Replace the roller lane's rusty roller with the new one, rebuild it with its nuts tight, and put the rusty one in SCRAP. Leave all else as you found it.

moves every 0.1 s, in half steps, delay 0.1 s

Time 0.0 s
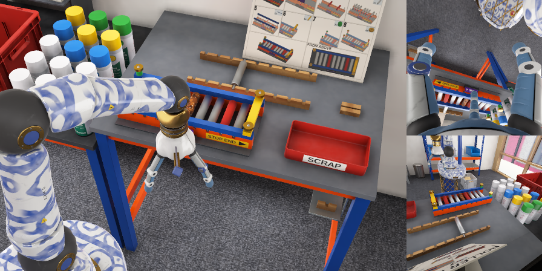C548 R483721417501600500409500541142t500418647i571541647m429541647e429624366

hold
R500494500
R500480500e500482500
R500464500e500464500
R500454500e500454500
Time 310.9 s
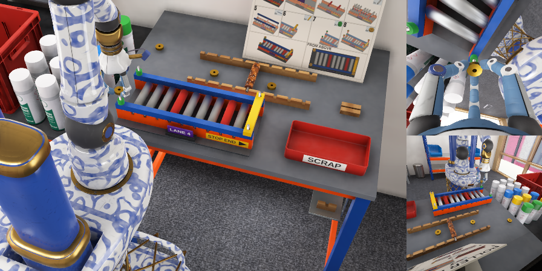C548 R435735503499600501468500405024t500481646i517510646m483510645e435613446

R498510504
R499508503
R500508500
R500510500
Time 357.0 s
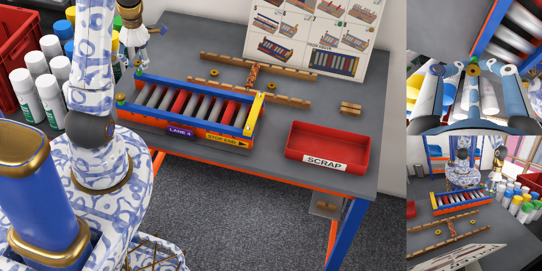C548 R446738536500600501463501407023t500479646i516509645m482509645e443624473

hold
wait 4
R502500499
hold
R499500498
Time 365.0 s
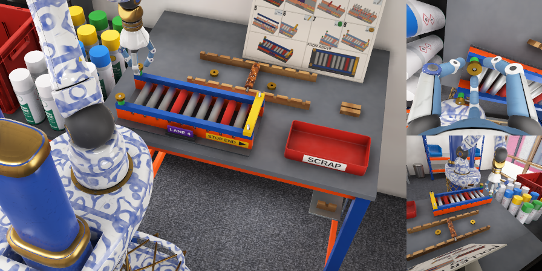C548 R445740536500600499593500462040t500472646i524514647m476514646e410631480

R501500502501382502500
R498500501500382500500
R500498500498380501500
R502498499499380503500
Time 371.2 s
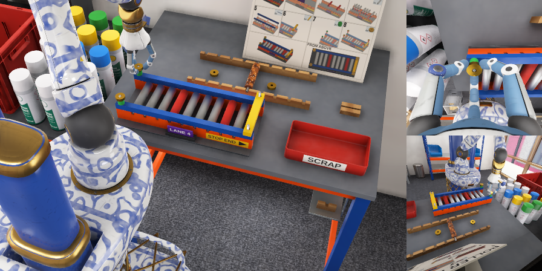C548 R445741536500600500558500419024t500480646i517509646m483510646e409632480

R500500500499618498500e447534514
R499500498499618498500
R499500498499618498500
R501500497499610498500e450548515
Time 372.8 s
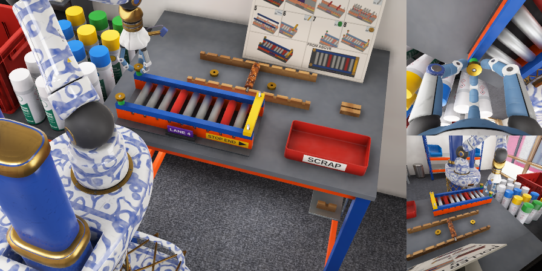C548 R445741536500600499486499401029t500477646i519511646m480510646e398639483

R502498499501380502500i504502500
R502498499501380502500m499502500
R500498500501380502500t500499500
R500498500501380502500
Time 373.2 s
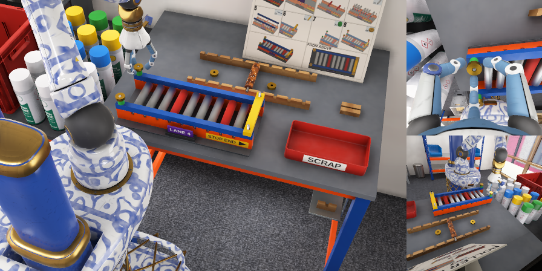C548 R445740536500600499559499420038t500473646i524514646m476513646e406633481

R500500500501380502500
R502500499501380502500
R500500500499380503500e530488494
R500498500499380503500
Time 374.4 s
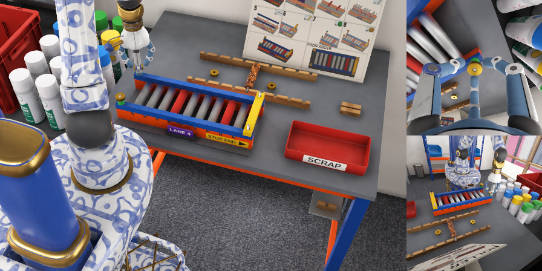C548 R446740536500600499472501596040t500472647i524514646m476514646e429625476

R500500500499378503500
R502500499499378503500
R500500500501380502500
R500500500501378502500
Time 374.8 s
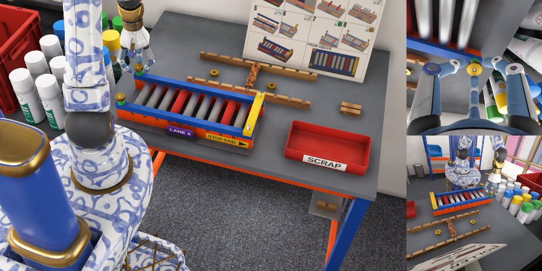C548 R446740536500600499408500539040t500472647i524514646m476514646e434625476

R500500500500380500500
R502500499500380500500
R500500500501378502500e521500495
R500500500499380503500
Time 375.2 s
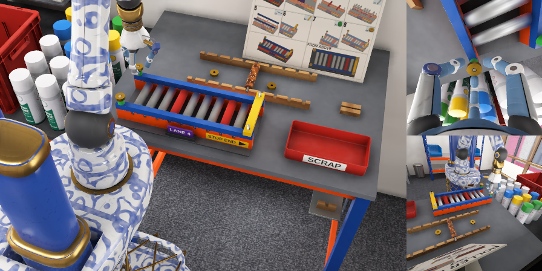C548 R446740536501600499412500452040t500472647i524514646m476514646e440625475

R500502500499380503500
R502504499501390502500
R502504499501430502500e529504497
R500500500500472500500
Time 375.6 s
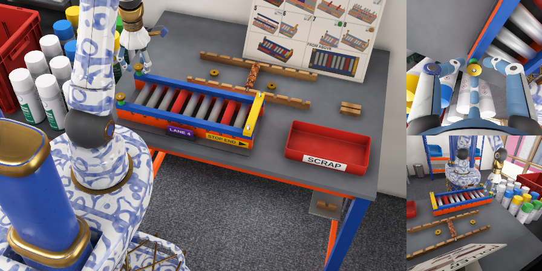C548 R446741536500600499479499402040t500472647i524514646m476514646e445625475

hold
hold
Rt500503500i498499500m502498500
R500500500t500505500i496498500m504497500
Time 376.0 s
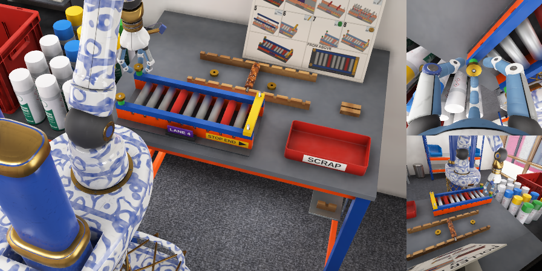C548 R446741536500600499491499400040t500472647i524514646m476514646e447626474

Rt500505500
Rt500505500i496498500m504498500
Rt500505500i496498500m504498500
Rt500501500i499500500m501500500
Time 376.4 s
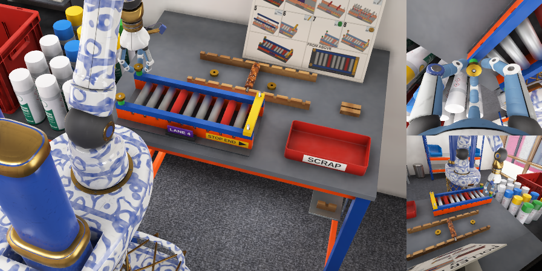C548 R446741536500600499491499400030t500478647i520512646m480511646e447626474

Rt500503498i496498498m505497498
Rt500507496i492495495m509494495
R502500499500508500500t500509496i490494495m511493494
R502500499500548500500e503500498
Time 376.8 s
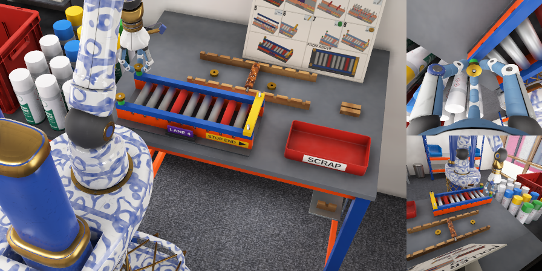C548 R446741536500600499491499400025t500479646i517510645m482510646e447626475

R500498500500592500500t500505498i495498498m506496497
R500498500499612498500t500506498m506495497
R500500500501618497500i493498497m508494496
R500500500501618497500t500507497i491497496m509492495
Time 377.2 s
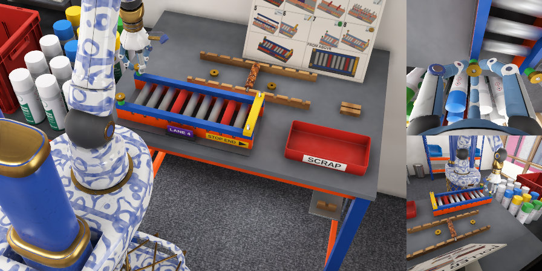C548 R446741536500600499431499427024t500480646i517509645m483511646e446625475

R500498500499618498500t500507497
R500500500499618498500m509491495
R500500500499618498500
R500498500501616497500i490497496
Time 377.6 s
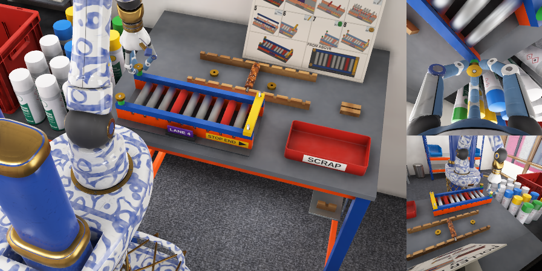C548 R445741536500600499400500506024t500480646i517509645m483511646e440625475

R500500500501618497500
R500500500500618500500
R503500501500618500500
R503500501499618498500
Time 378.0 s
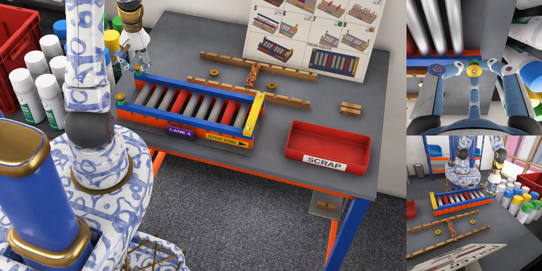C548 R445741536500600500432500573024t500480646i517509645m483511646e435625476

R502500499499618498500e466502506
R502500499499618498500
R502500499499618498500
R502500499499618498500i490498496m508491495
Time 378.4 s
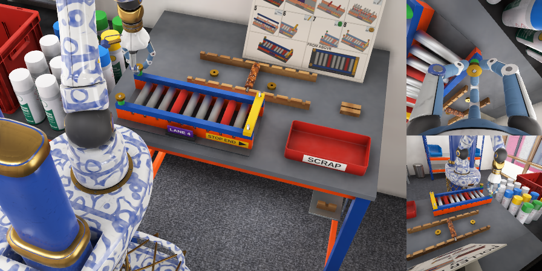C548 R445741536500600499523501597024t500480646i517509645m483511646e429625477

R502500499501616497500
R502500499501618497500
R501500497499620498500
R501500497499618498500
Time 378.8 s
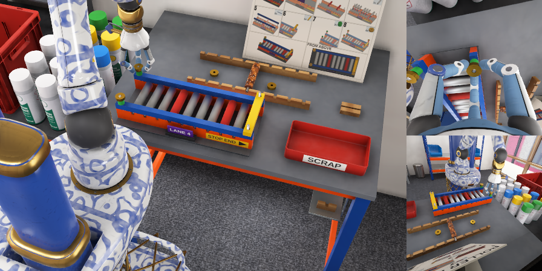C548 R445741536500600500589500545024t500480646i517509645m483510646e423626478

R501500497499616498500
R501500497499618498500e460514508
R501500497499618498500
R499500498499618498500
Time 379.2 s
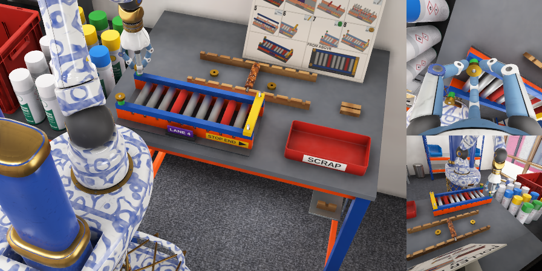C548 R446741536500600500592500461024t500480646i517509645m483510646e416629479

R498500497499616498500
R498500497499618498500
R499500498499616498500t500508497i490499496m508491495
R499500498499618498500e447534511
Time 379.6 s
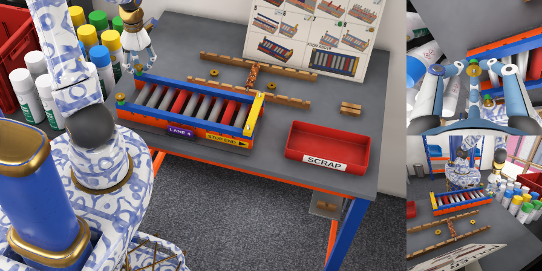C548 R446741536500600500541500409024t500480646i517509645m482510646e408632481

R497500499499616498500
R497500499499616498500
R497500499500608500500e448544516
R497500499500570500500
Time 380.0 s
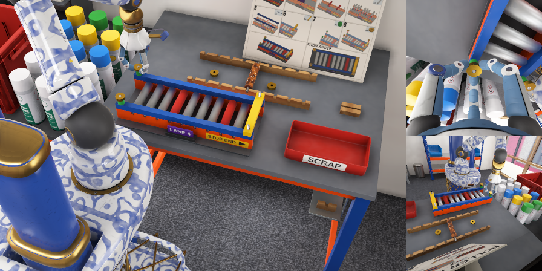C548 R446741536500600500448500415024t500480646i516510645m482510646e398639483

R496500501499526498500
hold
hold
R500500500499490503500t500506497i493499497m507494496
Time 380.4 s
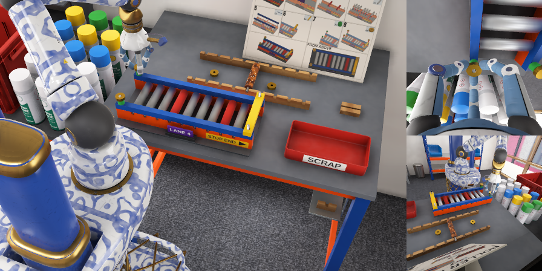C548 R446741536501600500430500428024t500480646i517510645m482509645e393644484

R502500499499480503500t500502499i497500499m502498499
R502500499500464500500t500499500i501500500m499500500
R499498498500446500500t500499500i502500500m499501500e511488495
R499498498500418500500t500498500i502500500m499501500
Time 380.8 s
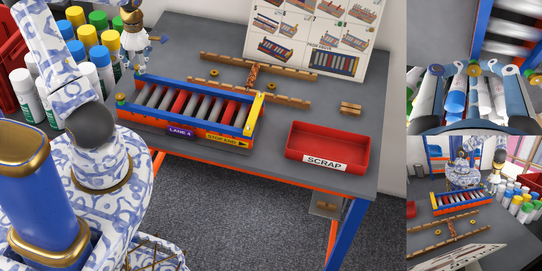C548 R446741536500600500446500416027t500478646i517511645m480509646e394642484

R502496499501396502500t500498500i502501500m499502500
R502496499501388502500t500496500i503502500m497502500
R500496500501384502500t500497500m498502500
R500498500500382500500t500497500i503502501m498502500
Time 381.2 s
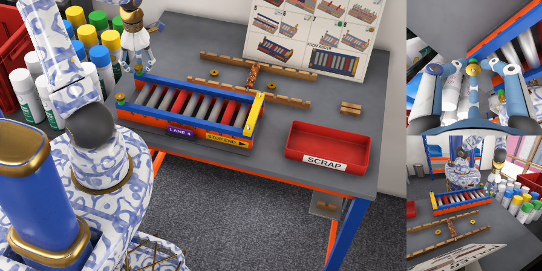C548 R446741536500600500506500400031t500476646i519511645m479511646e401637482

R500498500500384500500i503501501
R500500500499382503500i503501501
R500500500499384503500m499501501e534484494
R500498500501384502500
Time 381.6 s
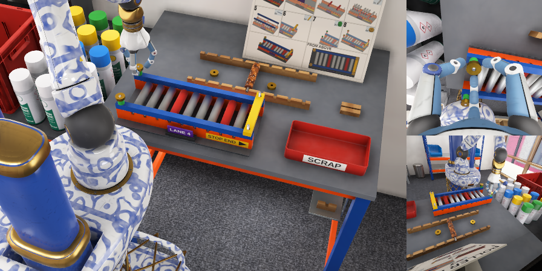C548 R446741536500600499580499441037t500473646i523513646m477513646e410631480

R500498500501384502500t500499500
R500498500501386502500
R501500502499384503500
R500500500499384503500
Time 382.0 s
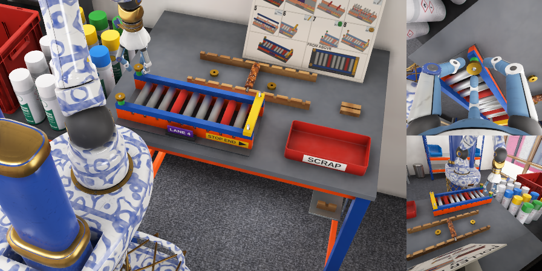C548 R446741536500600500598500521039t500472646i524513646m476514647e417628478

R500500500501384502500
R500500500501384502500
R500498500501384502500e524494496
R500498500498384501500
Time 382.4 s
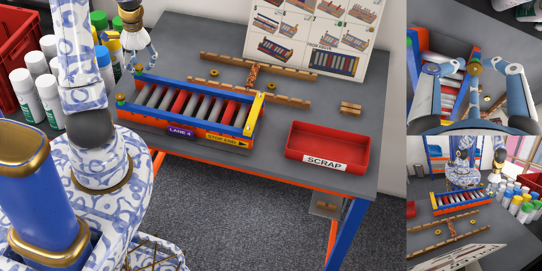C548 R446741536500600500537500593039t500472646i524513646m476514647e424626477

R499500498498386501500
R500500500501384502500
R500500500501384502500
R500498500499384503500
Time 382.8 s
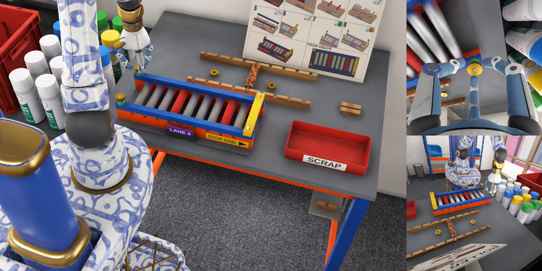C548 R446741536500600499464501593039t500472646i524513646m476514647e430625476

R500500500499384503500
R500500500501384502500
R500500500501382502500
R500498500500384500500e518500498
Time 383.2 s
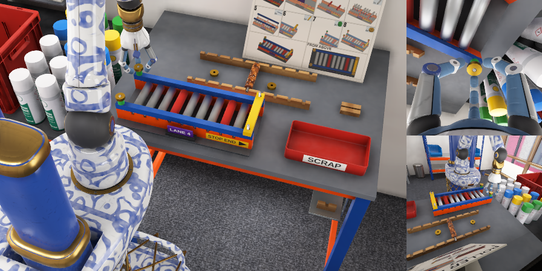C548 R445741536500600500403500523039t500472646i524513646m476514647e436625476

R502500499500386500500
R500500500501384502500
R500502500499382503500
R500502500499384503500
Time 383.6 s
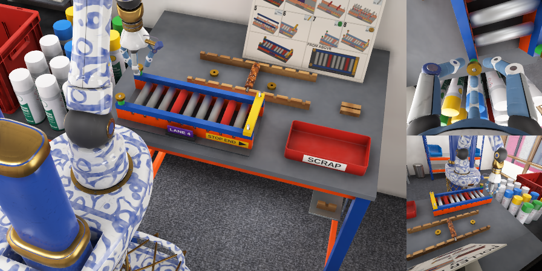C548 R446741536500600500413500451039t500472646i524513646m476514647e441625475

R500504500501392502500
R502502499501432502500
R500500500500474500500
hold
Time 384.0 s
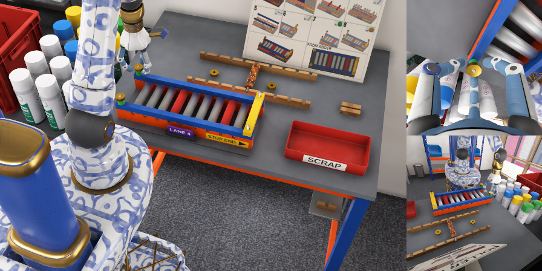C548 R446741536500600499468499405039t500472646i524513646m476514647e446625475

hold
Rt500502501i498499501m503499500
Rt500504501i496498501m505497500
Rt500505500i496498500
Rt500506500i495497500m505497500
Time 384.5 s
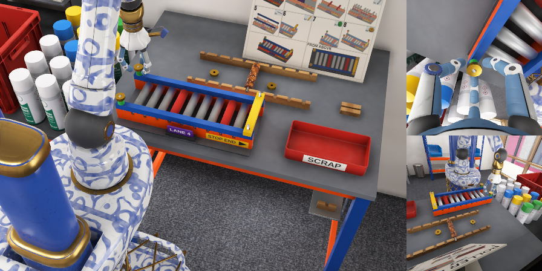C548 R446741536500600499469499405035t500474647i522513647m478513647e446625475

Rt500503499i497498499m502499499
Rt500506497i492495496m509495496
R502500499500508500500t500510495i486492492m515491492
R502500499500550500500
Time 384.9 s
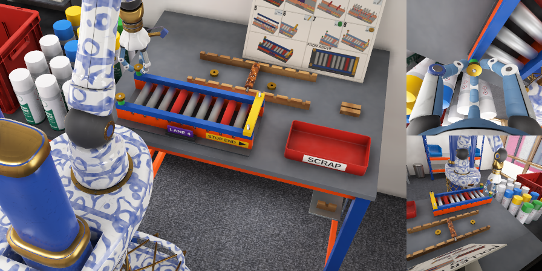C548 R445741536500600499469499405026t500479646i518510646m481511647e446625475

R500498500499592498500i488493494m513492493e472498502
R500498500501614497500t500510496i486493493m514491492
R500498500501620497500t500512495i485492492m516489491
R502498499499618498500t500513494i482491490m518488490
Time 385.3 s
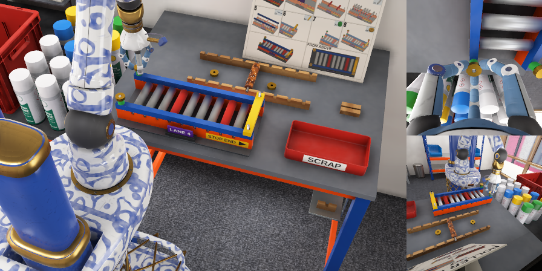C548 R445742536500600499423500437023t500480645i517509645m483511646e441625475

R502498499499618498500
R502498499499618498500i483490490
R502498499499618498500
R502498499499618498500e467500505
